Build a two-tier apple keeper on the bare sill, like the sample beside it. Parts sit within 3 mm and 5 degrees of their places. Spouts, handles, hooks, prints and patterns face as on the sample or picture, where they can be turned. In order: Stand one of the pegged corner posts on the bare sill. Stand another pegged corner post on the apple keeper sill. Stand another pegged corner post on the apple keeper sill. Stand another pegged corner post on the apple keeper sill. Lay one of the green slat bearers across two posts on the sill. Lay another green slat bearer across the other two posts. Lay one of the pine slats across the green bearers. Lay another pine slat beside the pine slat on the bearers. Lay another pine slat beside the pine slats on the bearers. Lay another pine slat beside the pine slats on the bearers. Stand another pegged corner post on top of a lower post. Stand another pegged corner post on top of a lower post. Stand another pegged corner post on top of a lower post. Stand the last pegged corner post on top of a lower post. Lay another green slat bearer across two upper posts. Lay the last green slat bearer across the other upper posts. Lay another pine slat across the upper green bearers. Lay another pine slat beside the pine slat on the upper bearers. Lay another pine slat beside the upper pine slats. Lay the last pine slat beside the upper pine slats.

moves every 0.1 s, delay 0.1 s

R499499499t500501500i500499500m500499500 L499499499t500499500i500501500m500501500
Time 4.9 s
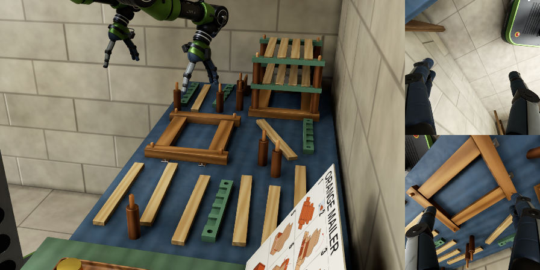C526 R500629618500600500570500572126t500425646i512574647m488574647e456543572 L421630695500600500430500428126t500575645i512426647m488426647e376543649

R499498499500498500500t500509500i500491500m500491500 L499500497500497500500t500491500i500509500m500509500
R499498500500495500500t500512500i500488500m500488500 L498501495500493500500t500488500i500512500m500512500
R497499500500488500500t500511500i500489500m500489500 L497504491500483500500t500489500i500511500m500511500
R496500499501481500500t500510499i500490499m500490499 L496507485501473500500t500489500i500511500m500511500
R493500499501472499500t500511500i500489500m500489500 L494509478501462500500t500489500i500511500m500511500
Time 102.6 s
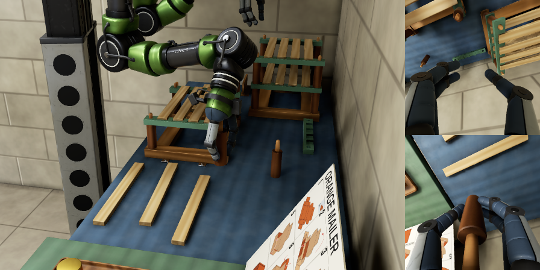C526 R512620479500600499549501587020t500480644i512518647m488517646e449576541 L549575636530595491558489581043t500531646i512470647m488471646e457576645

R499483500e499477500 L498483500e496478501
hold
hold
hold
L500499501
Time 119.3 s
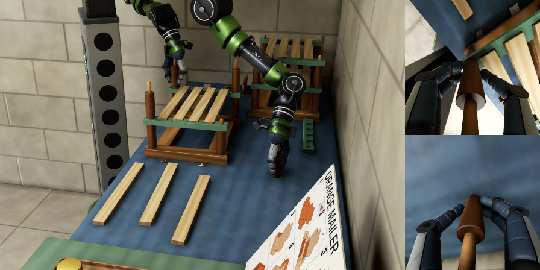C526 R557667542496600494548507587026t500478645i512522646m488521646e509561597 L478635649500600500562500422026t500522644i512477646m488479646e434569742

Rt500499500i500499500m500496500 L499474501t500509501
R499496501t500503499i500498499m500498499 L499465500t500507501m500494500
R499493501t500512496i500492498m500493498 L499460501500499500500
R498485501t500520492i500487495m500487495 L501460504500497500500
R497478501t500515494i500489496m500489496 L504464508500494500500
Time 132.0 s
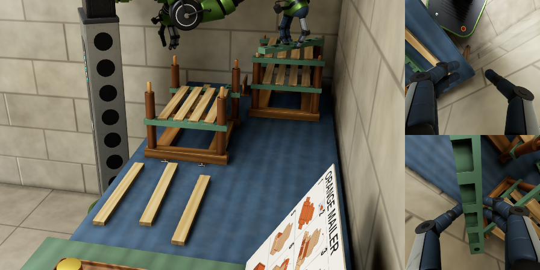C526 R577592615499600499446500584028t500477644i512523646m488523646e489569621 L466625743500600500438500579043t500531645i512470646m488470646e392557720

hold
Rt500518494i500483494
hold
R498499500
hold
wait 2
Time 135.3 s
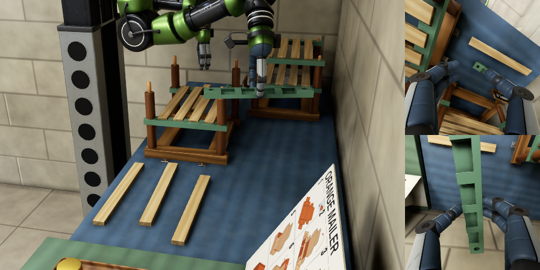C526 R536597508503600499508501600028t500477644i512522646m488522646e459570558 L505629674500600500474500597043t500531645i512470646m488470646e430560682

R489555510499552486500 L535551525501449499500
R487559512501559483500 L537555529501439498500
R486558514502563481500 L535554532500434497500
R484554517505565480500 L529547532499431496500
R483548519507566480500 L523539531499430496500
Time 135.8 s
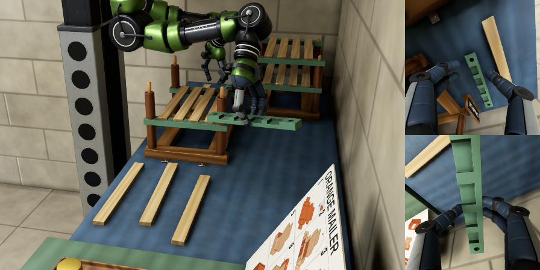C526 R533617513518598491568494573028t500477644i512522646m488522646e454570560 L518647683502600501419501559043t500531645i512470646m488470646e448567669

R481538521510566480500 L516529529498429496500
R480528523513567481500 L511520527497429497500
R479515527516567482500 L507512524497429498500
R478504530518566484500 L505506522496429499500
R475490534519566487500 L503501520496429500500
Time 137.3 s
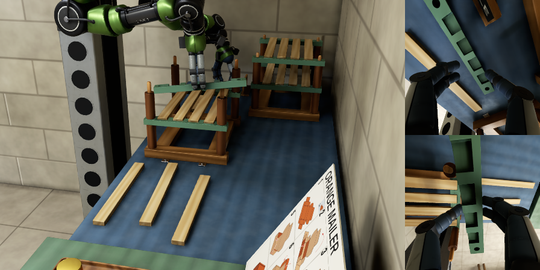C526 R498606559507599489493490401028t500477644i512522646m488522646e413562574 L527656708501600500569500428043t500531645i512470646m488470646e462569659

R476501526506510505500 L500509506500464500500
R486507516 L500512503500478500500
R493508508 L500510502
R498506503 L500507501
R499503501501500500500
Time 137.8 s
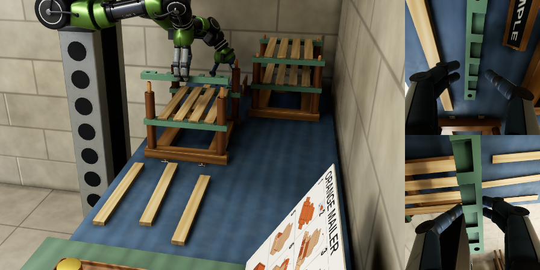C526 R489605569499600497479497402028t500477644i512522646m488522646e402557572 L527659710500600499595500470043t500531645i512470646m488470646e459568656

hold
hold
Rt500518494i500483493
hold
hold
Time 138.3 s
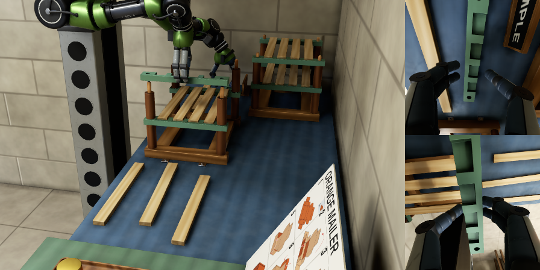C526 R489606570499600497479497402028t500477644i512522646m488522646e402557572 L527659711500600500595500470043t500531645i512470646m488470646e459569656

hold
R501500500
L501499500
hold
hold
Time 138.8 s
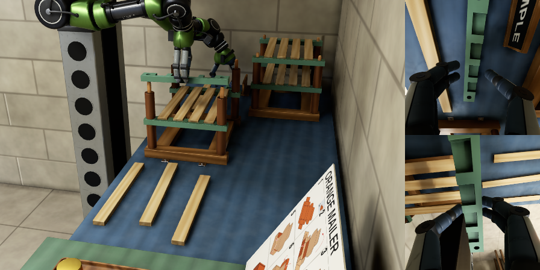C526 R489606570499600497479497402028t500476645i512522645m488522646e402557572 L527659711500600500595500470043t500531645i512470646m488470646e460569656

L500500500
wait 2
R499501500500500501500 L499506500500499500500
R499502501501500502500 L499513501
R500505501 L499522501
R500507501 L500528501
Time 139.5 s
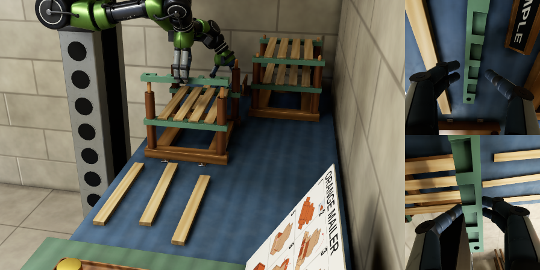C526 R489607570497600498479498402028t500476645i512522645m488522646e403558572 L527663711500600500596500471043t500531645i512470646m488470646e461569657

R500511501501501501500 L500527501
R500515501 L500521501
R500518500 L499512500
R499520500
R499519499
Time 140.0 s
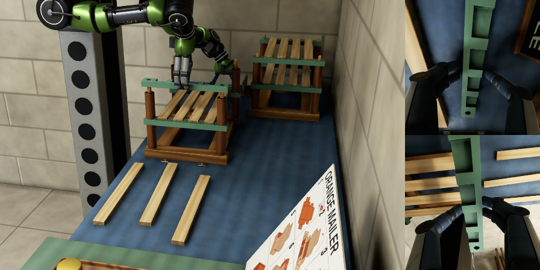C526 R489613570496600499478498402028t500476645i512522645m488522646e403558572 L527671711500600500596500471043t500531645i512470646m488470646e463569660

R499516499 L500500500
hold
R500505500
hold
hold
hold
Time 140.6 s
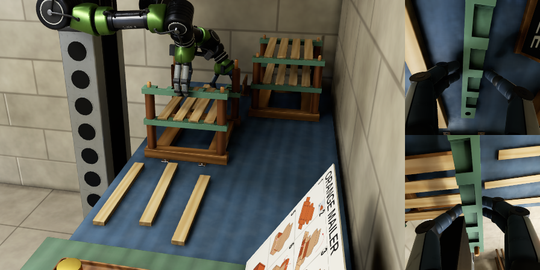C526 R489617570497600499478498402028t500476645i512522645m488522646e403558572 L527671711500600500596500471043t500531645i512470646m488470646e463569660

Rt500509498i500492498m500491498 Lt500496500i500504500m500504500
R500500500t500501500i500500501m500500501 L501500501
Rt500499500i500501500m500501500 Lm500504500
R500499501t500497500i500502500m500503500 Lt500496500i500504500m500504500
R500495501t500496499i500503499m500503499 L500500500t500496501i500504501m500504501
R500488500t500495500i500505500m500506500 L499499499t500496501m500504501
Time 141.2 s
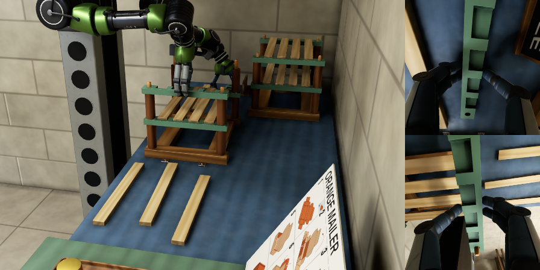C526 R489616570497600499478498402034t500473645i512524646m488525647e403558572 L527671711500600500596500471033t500525645i512475646m488476646e464570661

R500478499 L499494499t500501500i500504500m500499500
R503472496i500504501 L499488499t500496499i500503499m500504499
R512472487499502501500 L500476499500501501500t500487495i500509497m500510497
R521477475497505502500 L500464496500502502500t500479492i500514495m500516495
R532488461496507503500 L500450489499506506500t500478491i500515495m500517494
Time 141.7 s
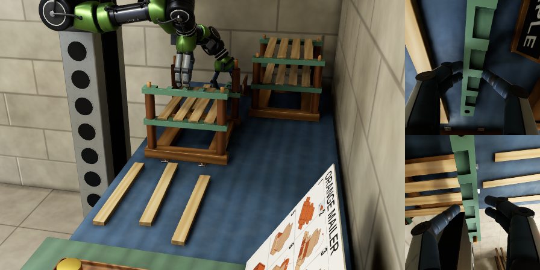C526 R492607567496600498476497403042t500470645i512529646m488530647e408560573 L527665711499600500595501470029t500523645i512477646m488477647e461569658

R538500450495507503500 L501440481498511509500i500516495m500518494
R536515442495506502500 L501436471497518513500t500480493
R529528440496503501500 L502435463497524515500
R515541442496498499500 L500438454497528517500
R501552446497492498500 L499441448496531518500
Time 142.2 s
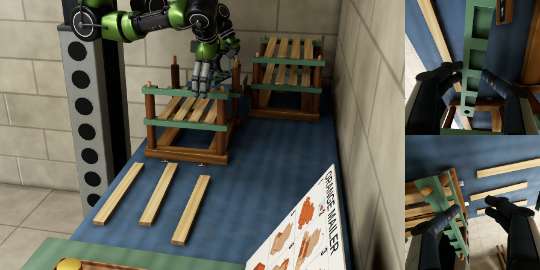C526 R504611547493600493470492405042t500470645i512529646m488530647e425567573 L528643701485599499586513451028t500522644i512477646m488477647e456568656

R485560452497486496500 L495445444496531518500
R473564458498482496500 L492448441495531518500
R461565464498477496500 L486452439494529516500
R453564469498473496500 L481454439494528513500
R444560473498467497500 L475457439493527507500
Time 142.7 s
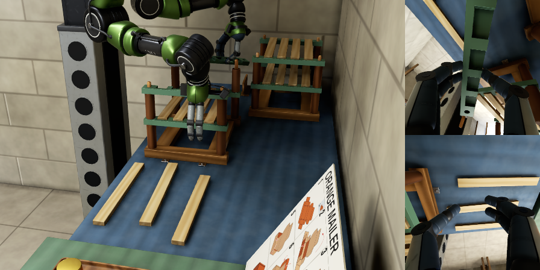C526 R495638527500599490494490401043t500470645i512529646m488530647e434568577 L524619676462592507550527418028t500522644i512477646m488477647e453568665

R437554477499462499500 L470460440492527502500
R431544481500455501500 L466464444490528494500
R428534486501450503500 L466468448488530488500
R427521491502444505500 L470474455487531484500
R429511496503441507500 L475480462487531482500
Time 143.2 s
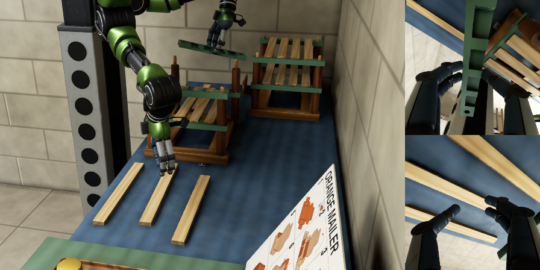C526 R469656519507599492552489416043t500470645i512529646m488530647e440568581 L511605654473596510514514402028t500522644i512477646m488477647e439565672

R435504500503441508500 L481488470489529482500
R443501503503445508500 L485496476491525483500
R455504504503455507500 L490504483494520486500
R467509504502466506500 L493509488496514489500
R481511503501479504500 L496510493498509493500
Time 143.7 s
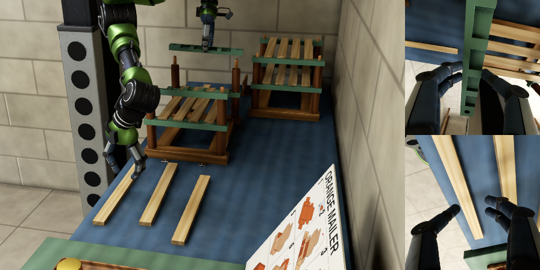C526 R447658519502600500595498469043t500470645i512529646m488530647e441566589 L506603644497600503483503402028t500522644i512477646m488477647e428559681

R490510502 L498509496
hold
R499503500
R500501500500499500500 Lt500481493i500517494
hold
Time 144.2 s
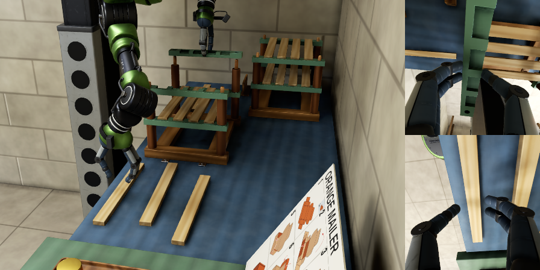C526 R445661519500600500598500478043t500470645i512529646m488530647e441566589 L506606643500600503479503402028t500522644i512477646m488477647e427558683

hold
hold
R500505500t500501500i500499500m500498500 L499503500501499501500
R500512500t500505499i500496499m500495499 L499506500502498501500
R501520500t500501500i500499500m500498500 L499511500503498502500
R501525500t500500501m500501500 L499515500
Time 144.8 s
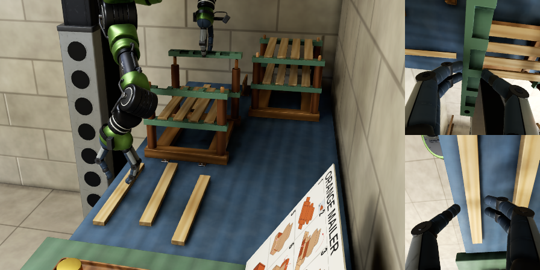C526 R445663519500600500598500478038t500472645i512528646m488527646e441566588 L505607643500600504480504402028t500522644i512477646m488477647e427558684

R501524500t500498501m500502500 L500518500
R500519500 L500520500
R500511500 L500519500
L499516500
hold
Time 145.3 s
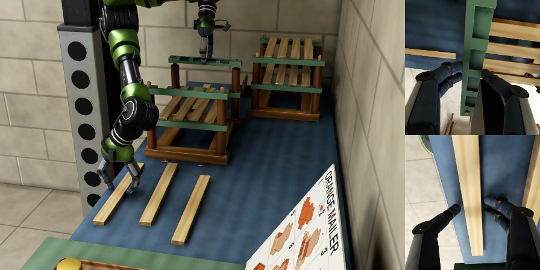C526 R445671519500600500598500478040t500470645i512528646m488529646e442567584 L505614643498600506481505402028t500522644i512477646m488477647e428559684

hold
hold
L500501500
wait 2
R500500500t500505500i500496500m500496500 Lt500490497i500509497m500509497
R500501499 Lt500501500i500501500m500501500
Rt500505500i500496500m500496500 L500500500t500502500i500499500m500499500
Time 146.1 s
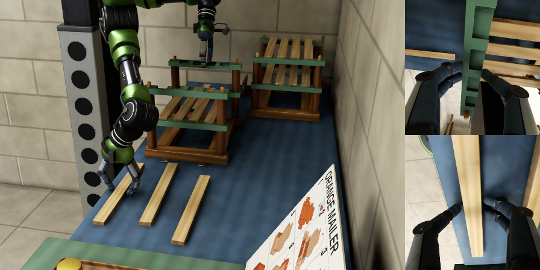C526 R445671519500600500598500478035t500474645i512526646m488526646e442567584 L505616643499600505481505402029t500523645i512477646m488476647e428558684

Rt500505500i500496500m500496500 Lt500502500i500497500m500497500
Rt500505500i500496500m500496500 L500496500t500503500i500496500m500496500
R500499500t500501500i500496500m500496500 L500490500t500505500i500495500m500495500
R500494500t500503499i500498500m500498500 L500481501
R500488501t500510497i500493498m500494498 L501474502501499500500t500504501
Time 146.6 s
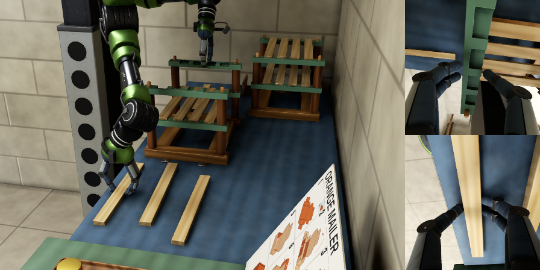C526 R445671519500600500598500478029t500476646i512523647m488523647e442567584 L505613643498600505481505402040t500529645i512471647m488471647e428558684

R505479500501498501500t500517494i500489497m500490497 L504468508502497500500
R513471498502496501500t500517493i500487496m500488496 L509467515503494500500i500499500
R529465496503490502500t500517494i500486496m500486496 L517470525505491500500
R543462495506485503500i500485495 L524475533508489500500
R557461497507477503500 L531485539509489501500
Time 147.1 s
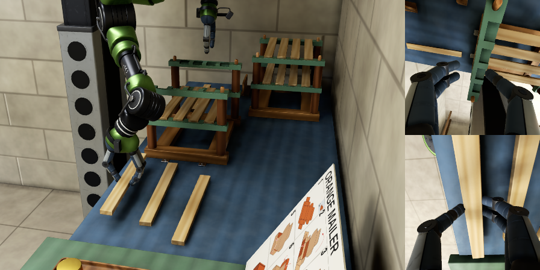C526 R452660518498600503599503487026t500479645i512523647m488523646e438567585 L510601650498599510489510401044t500531646i512470647m488470647e430560678

R565459500508472502500 L536495541510490501500
R568455507508465500500 L540510540509493501500
R567452515507460498500 L541522537509498501500
R561448524505455496500 L538536535506504501500
R554445532503452494500 L533546533504510501500
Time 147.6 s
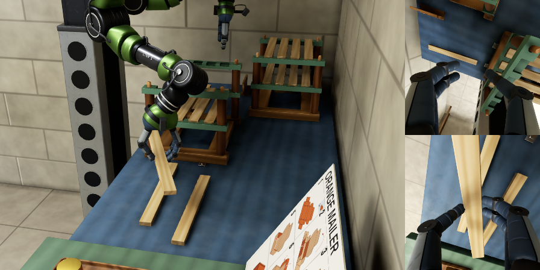C526 R476644520494599510596503529026t500479645i512523647m488523646e434568576 L524604664496598521497521402044t500531646i512470647m488470647e442566670

R546443540502450493500 L522555533502516501500
R541442545501449493500 L511560532500521500500
R535443550500448493500 L499562533498526499500
R531444553499448493500 L491562533497531499500
R527447556499448493500 L483560534497535499500
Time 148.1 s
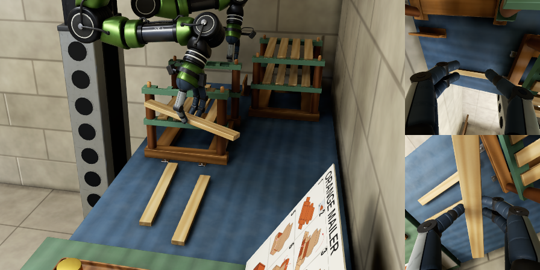C526 R496619539496600507548496588026t500479645i512523647m488523646e422566567 L531629679501598522468521408044t500531646i512470647m488470647e451568666

R524450559499449494500 L476557534497539500500
R522456563499448495500 L470550533497542502500
R521462566499446496500 L465543533497545504500
R521471571499442497500 L463534532497548506500
R520479576499439498500 L461526531497549507500
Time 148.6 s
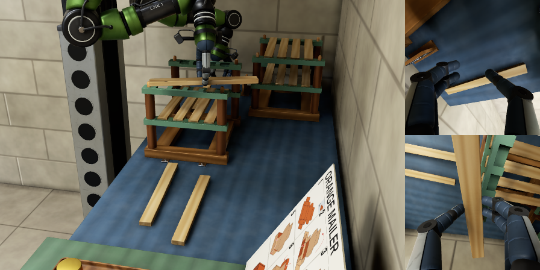C526 R506602564499600502476497597026t500479645i512523647m488523646e423566553 L520650693510599514422516440044t500531646i512470647m488470647e453568662

R519490579499436499500 L462518530496549508500
R519500579500436500500 L464512528496548509500
R517511574501440500500 L468510526496544509500
R515519565502447501500 L472510522496539509500
R511524550502459500500 L479512517497530507500
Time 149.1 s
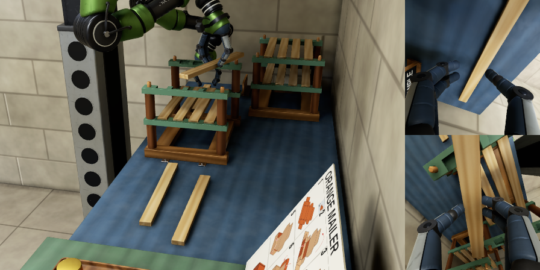C526 R513601591498600500415498552026t500479645i512523647m488523646e432568550 L507656703505600503400505493044t500531646i512470647m488470647e454568659

R508526534502471500500 L486513512498522505500
R505522519 L492512507499513503500
R502516509501492500500 L496509503
hold
L499502500
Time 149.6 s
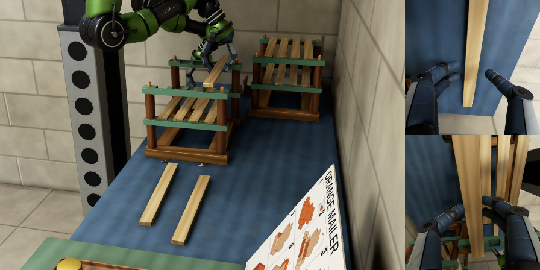C526 R516610603497600500403497522026t500479645i512523647m488523646e436569551 L503661707499600500402499518044t500531646i512470647m488470647e456568659

hold
hold
R500501499 L500505500500500499500t500499500m500501500
R500503500 L500511500t500496499i500503499m500504499
R500506500 L500519500t500499500i500501500m500501500
R500508500 L500524500
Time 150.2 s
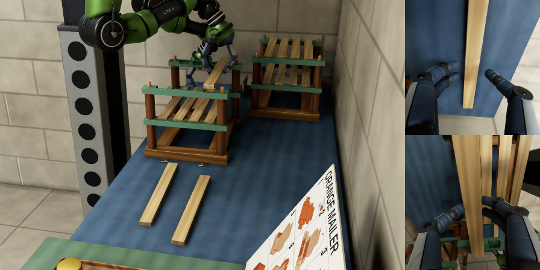C526 R516611603497600501402497522026t500479645i512523647m488523646e436569551 L503662707500600500402500518042t500530645i512470646m488471647e456569660

R500508500t500515495m500486495 L500523500
R499508500 L499519500
R499507500 L499511500
R499505499500499500500
R499504499
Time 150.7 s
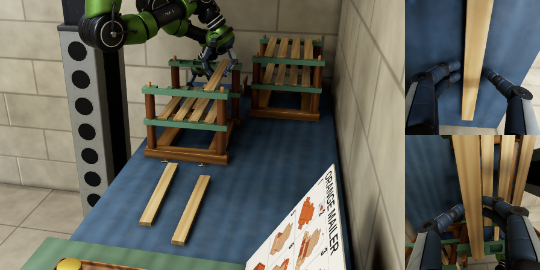C526 R516614603497600501402497522026t500479645i512522646m488522646e435569551 L503671707500600500402500518041t500530646i512471646m488471647e460569662

hold
hold
Rt500512497i500489497m500489497 L500500499t500496500i500504500m500504500
R499500500t500504499i500496499m500496499 L500501499t500495500i500505500m500505500
Rt500499500i500501500m500501500 Lt500495500m500505500
R499499500t500498500i500502500m500502500 Lt500495500i500505500m500505500
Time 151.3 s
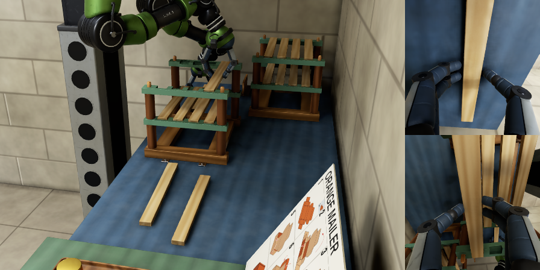C526 R516614603497600500402497521027t500478645i512523647m488523646e435569551 L503671707500600500402500518034t500526646i512474646m488475647e460569662

R499496500t500497500i500503500m500503500 Lt500495500i500505500m500505500
R499490500t500496500i500504500m500504500 L499499500t500498500m500505500
R499483499500501500500t500494500i500504500m500505500 L499494500t500497499i500502500m500503499
R498477496500503500500m500503500 L500487499500501500500t500490496i500506498m500507497
R497474488500508500500 L505476496500504500500t500483494i500511497m500512496
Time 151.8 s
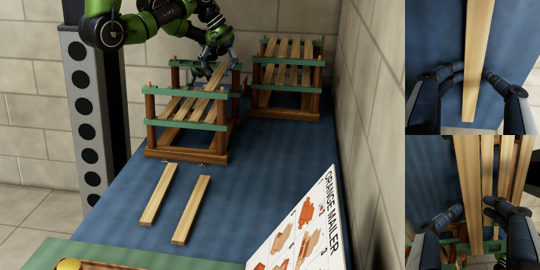C526 R516611603497600500402497521038t500472645i512528647m488528646e436569551 L503670707500600500402500518029t500524646i512478647m488478647e459569662

R495474477500514499500i500501500 L512466492500508500500t500482493i500513495m500514495
R492478463500523499500 L524457484501516501500
R489483451499531499500 L535452476502525501500t500484494i500514495
R487490440499538499500 L543447468502534501500
R486495434499542499500 L545443463501539500500
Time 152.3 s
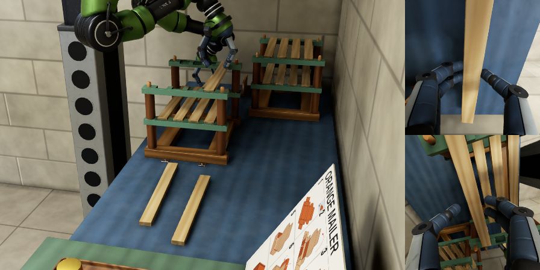C526 R513602591498600501412498547041t500470645i512529647m488529646e430568549 L511655702499600502407499538026t500522645i512478646m488478647e453568663

R485501431499545499500 L538438460500543498500
R485505431499547499500 L527434458499545496500
R485511431498549499500 L512430457499546494500
R485515431499550499500 L499429457499546493500
R486521433499550500500 L488432455499546493500
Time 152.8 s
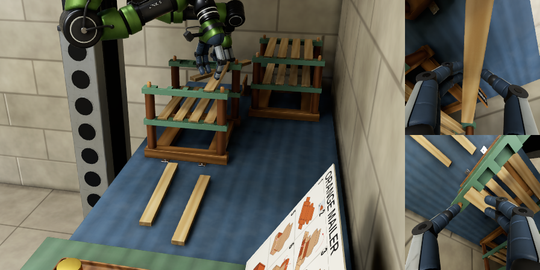C526 R508604563500600502458498591041t500470645i512529647m488529646e419565554 L524630685504600502446501584026t500522645i512478646m488478647e443566671

R486527435499550500500 L482438454499546493500
R487533438499551500500 L480449454500544494500
R488537440498552500500 L481461455501543496500
R489541442499553500500 L483471455502542498500
R490545444499554500500 L484479454502542499500
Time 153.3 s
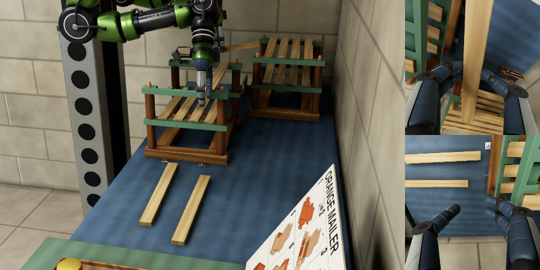C526 R502615538502600501527498596041t500470645i512529647m488529646e422566567 L517607666512599497505502600026t500521645i512478646m488478646e434560692

R491548446499554500500 L486484450503544500500
R491550447499555501500 L486489445504547501500
R491552449499556501500 L485492437505553502500
R492552451500557501500 L485495429505558503500
R492552455500556501500 L484499422505563504500
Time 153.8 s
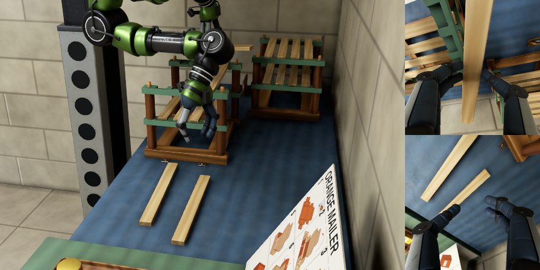C526 R498635516502600500587499550041t500470645i512529647m488529646e441570567 L511602645509600496566497575026t500521645i512478646m488478646e452561705

R493550459500552501500 L485503419505564505500
R493546467500544501500 L486508422504561505500
R494540474500535501500 L488512429503555505500
R496532483500524501500 L490516443501544505500
R497525491500515501500 L493518459500532504500
